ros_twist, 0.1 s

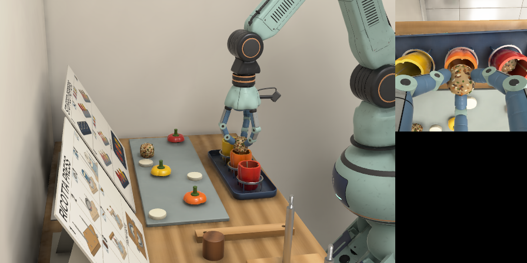R 352 109 105, 0 1 -100, 35 94 1, 31, tips 0 -24 146, 20 11 145, -20 11 145. Camera 482 1495 616, -1 -94 -33, -100 0 2

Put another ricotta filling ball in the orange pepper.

twist: {linear: {x: -0.002, y: 0.002, z: -0.053}, angular: {x: 0.00, y: 0.00, z: 0.00}}
gripper: {position: 0.016}
thumb: {thumb_x: 0.000, thumb_y: 0.000, thumb_z: 0.000}
index: {index_x: 0.000, index_y: 0.000, index_z: 0.000}
middle: {middle_x: 0.000, middle_y: 0.000, middle_z: 0.000}
